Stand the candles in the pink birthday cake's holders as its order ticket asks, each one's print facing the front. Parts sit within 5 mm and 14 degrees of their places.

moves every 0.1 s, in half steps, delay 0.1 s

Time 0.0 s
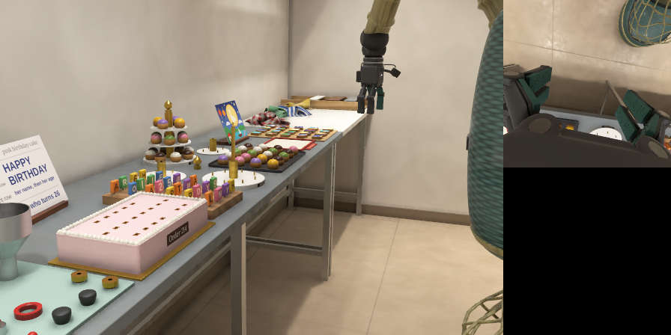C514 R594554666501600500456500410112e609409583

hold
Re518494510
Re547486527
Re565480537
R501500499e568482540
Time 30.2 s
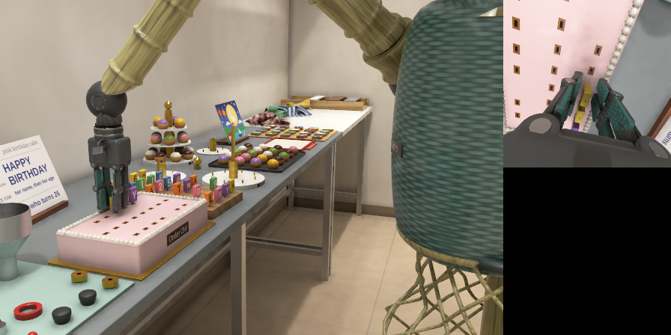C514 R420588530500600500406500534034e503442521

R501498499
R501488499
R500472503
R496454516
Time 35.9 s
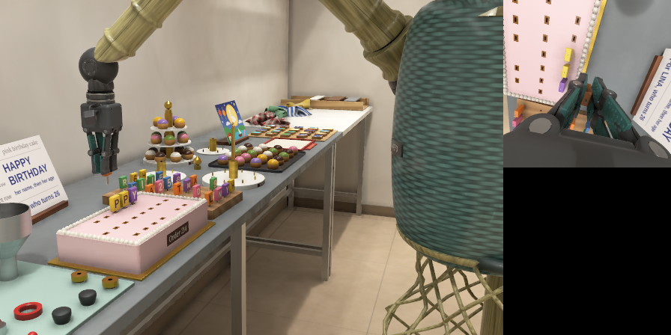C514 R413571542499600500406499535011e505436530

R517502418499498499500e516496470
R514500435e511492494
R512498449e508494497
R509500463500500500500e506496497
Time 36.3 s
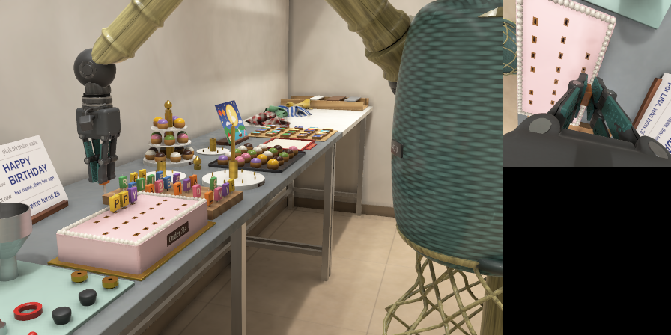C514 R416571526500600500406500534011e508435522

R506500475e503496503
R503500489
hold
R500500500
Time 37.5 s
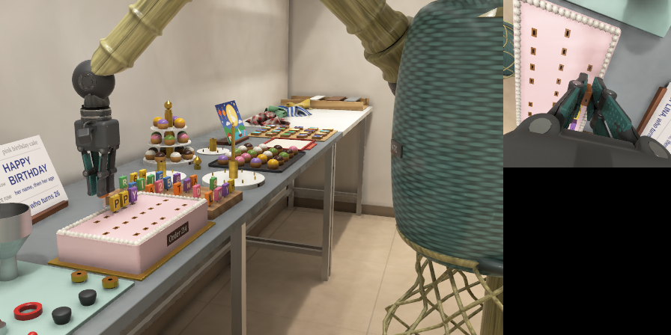C514 R417578520500600500406500534011e507437521

R501528504
R501526504
R501526501
R501524501
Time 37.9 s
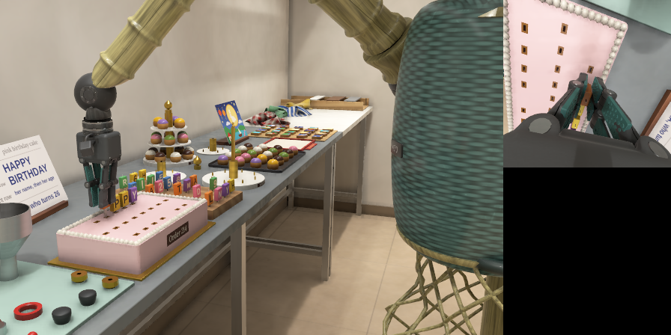C514 R417584521500600500406500534011e504441521

R500520500
R499512499
hold
hold
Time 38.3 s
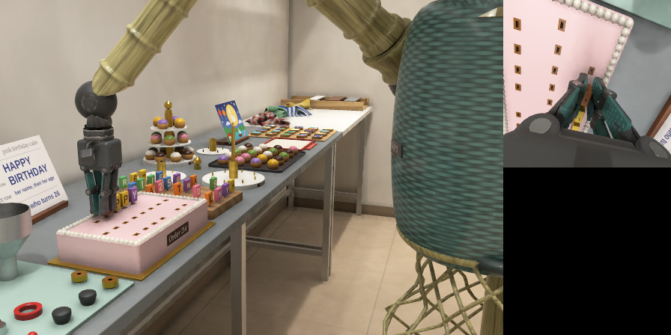C514 R417588521500600500406500534011e502443521

hold
R499500499499500501523
hold
hold
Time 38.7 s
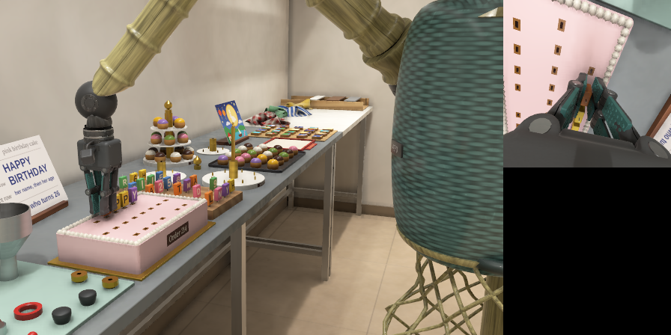C514 R417588521500600500406500534020e502443521

hold
R503496500
R503486500
R500472503
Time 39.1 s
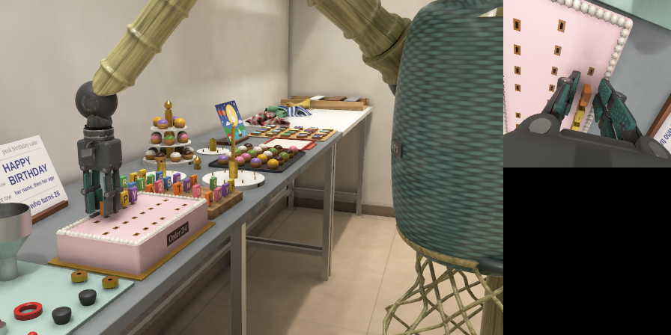C514 R417588521500600500406500534035e502443521

R498454518
R498444541
R498460572
R497482596500502500500e493484564
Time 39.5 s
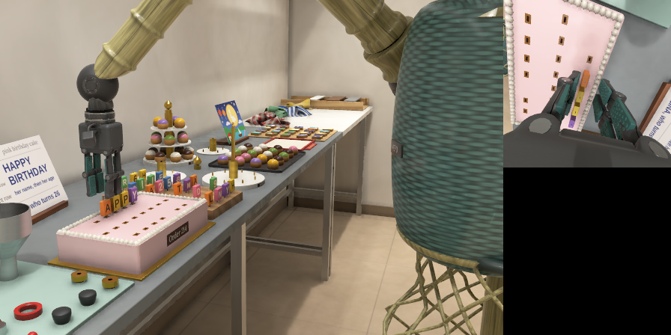C514 R417578527499600500406499534035e505438524

R495500606e485494571
R495504609e485498571
R497504607501502499500
R495500606
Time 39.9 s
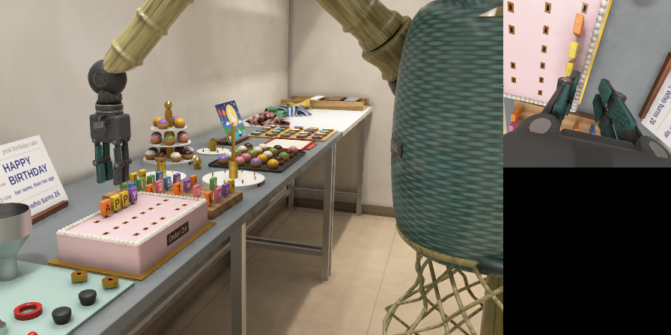C514 R416578550500600500406500535035e503435539

R495502606500502500500
R495502606
R495502606
R495502606
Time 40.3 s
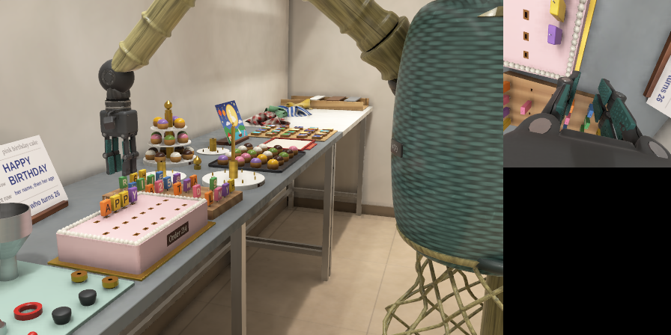C514 R415578573500600499407500536035e501436553

R495502606500502500500e494512571
R497502607e495514572
R497502607e495516566
R495504606503502500500e495518564
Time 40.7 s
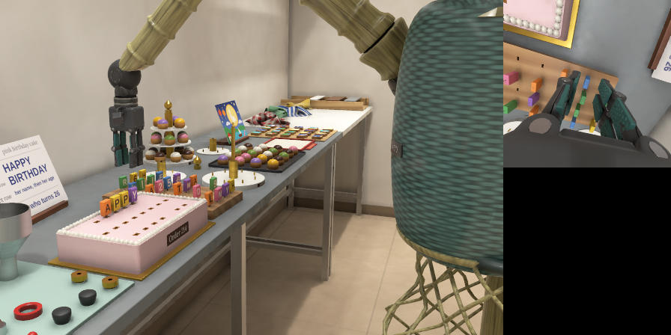C514 R414579597500600499407500537035e500439568

R494504605
R495506603
R497514596
R497522582
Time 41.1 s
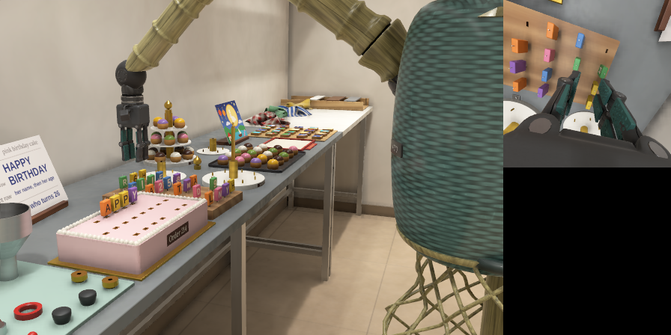C514 R412580619500600500407500538035e499443583

R497528562
R497530545
R500526528
R500516514
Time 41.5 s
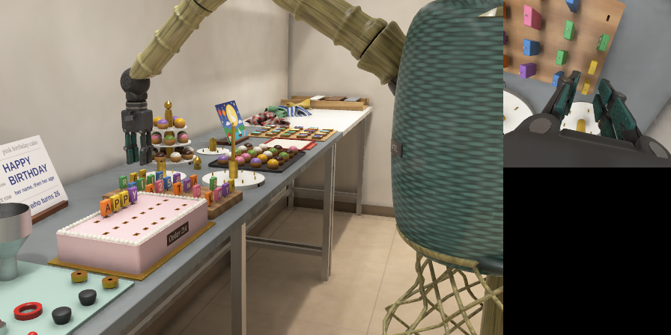C514 R412586632500600500407500538035e497450592

R500506503
hold
hold
hold
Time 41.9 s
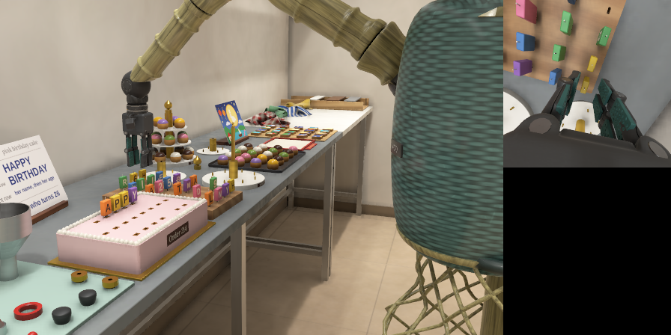C514 R412588634500600500407500538035e496452593

hold
R500514500
R501530501
R501542501
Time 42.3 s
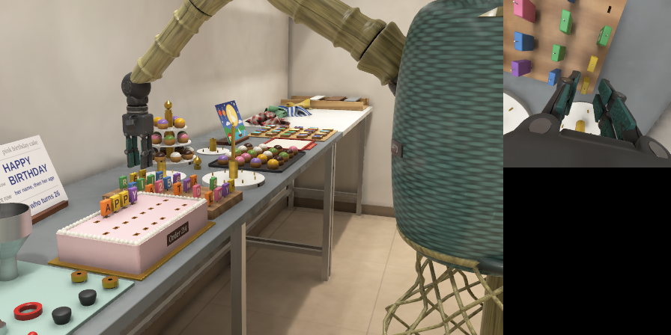C514 R412589634500600500407500538035e496453593

R500540500
R501532499
R501518499
R500506500
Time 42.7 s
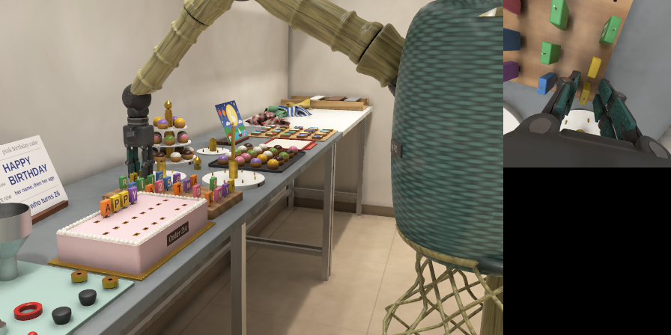C514 R412598634500600500407500538035e493458594

hold
hold
R501500499500500500466
hold
hold
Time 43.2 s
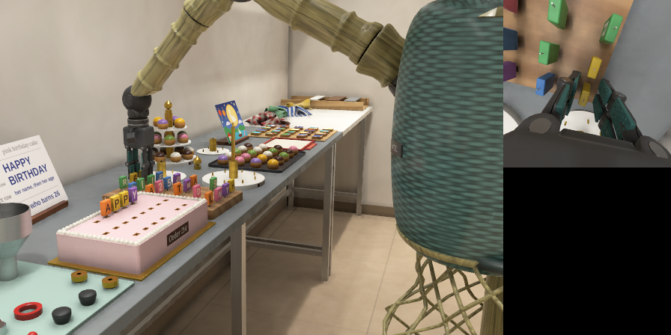C514 R412598634500600500407500538035e493458595

hold
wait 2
R500496497
R500482497
R501462499
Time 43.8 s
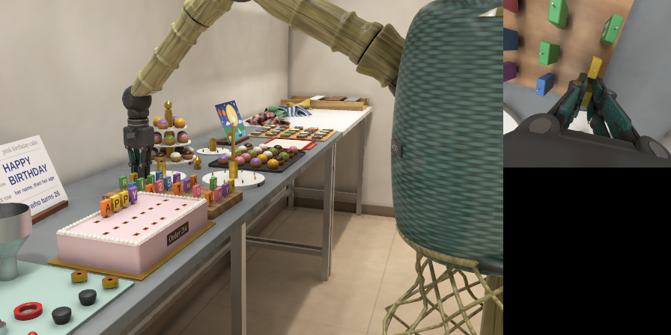C514 R412598634500600500407500538011e493458595

R501432499
R501408490e533446493
R503400469e535438479
R503406446e530440459
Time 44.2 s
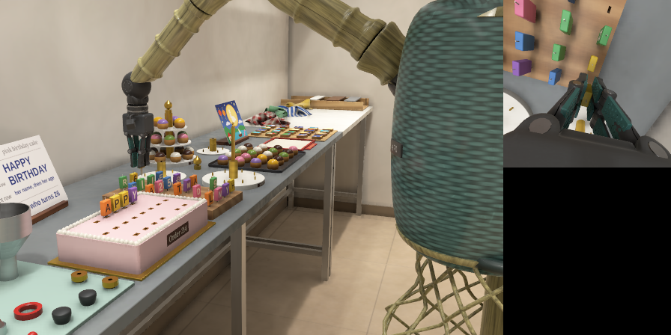C514 R412586633499600500407499538011e497450593

R502434417500498500500
R502464397
R502486388
R501496387
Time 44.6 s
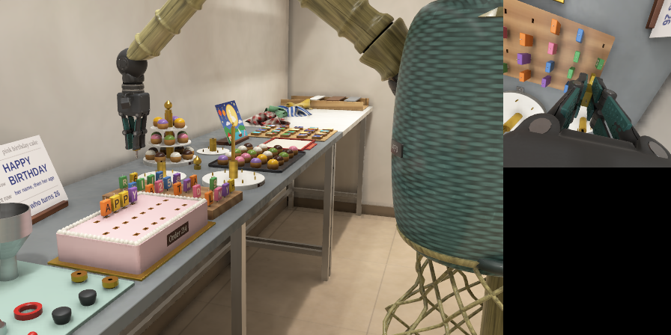C514 R412571617499600500407499537011e502439582

R503500387499498499500
R503500387
R502500385
R502500385e505490434
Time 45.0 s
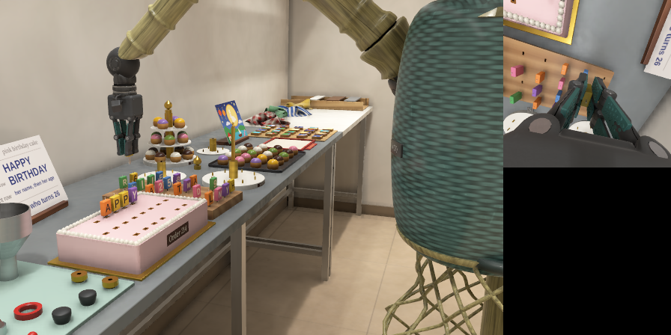C514 R413571593500600500407500536011e503435566

R502500385500498500500e506492435
R502500385e507494434
R502500385e507496431
R502500385e509498432
